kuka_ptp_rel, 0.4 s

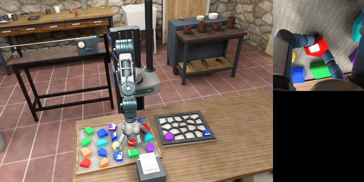R joints 21 -15 29 115 1 35 -35, 567 -102 834, 0 -1 -100, 88 47 0, 28, tips 0 -24 156, 105 0 152, 0 23 157, -109 0 150. Torso joints 584. Base. Camera 1409 -202 1729, -82 14 -55, 20 98 -5

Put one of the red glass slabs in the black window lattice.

PTP_REL {A1 -0.16, A2 0.11, A3 -2.69, A4 0.60, A5 -0.12, A6 1.89, A7 0.93}
GRIP(12.9)
SET_index({index_x -4.8, index_y 0.0, index_z 1.9})
SET_ring({ring_x 1.2, ring_y 0.0, ring_z 0.7})
